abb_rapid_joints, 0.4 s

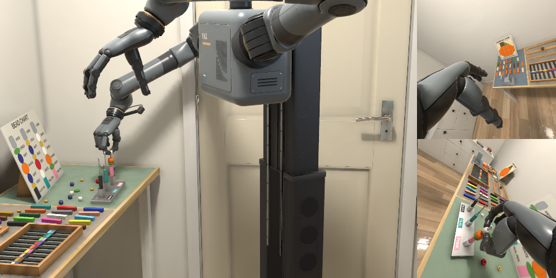R joints -43 75 14 102 119 -42 -69, 334 -509 127, 4 5 -100, 79 61 6, 3, tips 17 31 107, 25 57 109, 6 44 66, -13 42 58. L joints 78 118 -65 128 -87 56 -143, 464 274 471, 6 -1 -100, -100 0 -6, 96, tips 17 13 122, 29 -106 123, 6 -107 125, -18 -107 121. Torso joints 804. Base. Camera 723 1417 639, -36 -90 -23, -93 38 -2
T_ROB_R: MoveAbsJ [-43.5,74.9,13.7,102.0,118.9,-41.6,-69.4], vmax, fine, tool0;
T_ROB_R: g_MoveTo 3.2;
T_ROB_R: Set_thumb [17.3,31.1,107.3];
T_ROB_R: Set_index [24.9,57.5,108.9];
T_ROB_R: Set_middle [5.6,44.0,65.7];
T_ROB_R: Set_ring [-13.5,42.0,57.9];
T_ROB_L: MoveAbsJ [78.1,117.6,-65.1,127.7,-87.4,55.9,-143.2], vmax, fine, tool0;
T_ROB_L: g_MoveTo 96.0;
T_ROB_L: Set_thumb [16.9,12.6,122.0];
T_ROB_L: Set_index [29.1,-106.0,123.5];
T_ROB_L: Set_middle [5.6,-106.9,124.6];
T_ROB_L: Set_ring [-18.0,-107.0,121.0];
Set_torso [804.2];
Set_base [0.0,0.0,0.0];

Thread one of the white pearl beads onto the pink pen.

T_ROB_R: MoveAbsJ [-40.9,73.8,10.9,100.4,118.0,-41.4,-70.2], vmax, fine, tool0;
T_ROB_R: g_MoveTo 0.0;
T_ROB_R: Set_thumb [18.3,34.8,106.0];
T_ROB_R: Set_index [25.0,54.5,107.6];
T_ROB_R: Set_middle [5.6,44.0,65.6];
T_ROB_R: Set_ring [-13.3,42.1,57.8];
